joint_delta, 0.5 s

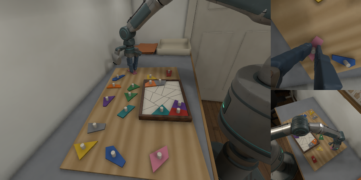R joints -1 63 64 -1 53 11, 737 6 28, 0 -1 -100, 17 99 -1, 14. Torso joints 174. Base. Camera 222 606 428, 52 -62 -59, -80 -59 -8

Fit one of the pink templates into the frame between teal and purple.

R500481508500511499495 B500500500
